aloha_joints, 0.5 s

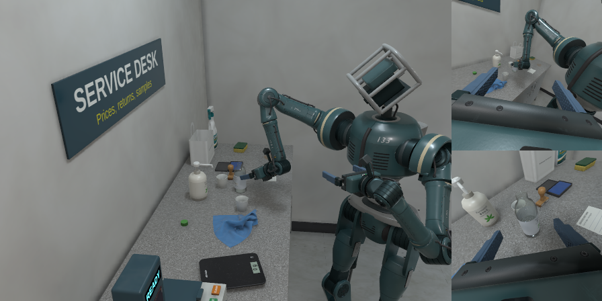R joints -53 141 0 133 53 -88 -4, 303 -488 123, 12 -88 -45, -99 -13 0, 102. L joints 41 27 -9 110 -60 86 -38, 379 85 372, -23 -97 -10, -97 23 -4, 110. Torso joints 496. Camera 1342 832 958, -52 -76 -39, -82 58 -4
[0.717, 0.465, -0.158, 1.926, -1.043, 1.496, -0.671, 1.00, -0.921, 2.462, 0.001, 2.321, 0.928, -1.540, -0.074, 0.93, 0.496]

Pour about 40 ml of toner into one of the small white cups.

[0.718, 0.465, -0.158, 1.926, -1.043, 1.496, -0.669, 1.00, -0.934, 2.267, -0.087, 2.154, 0.722, -1.488, -0.209, 0.75, 0.496]
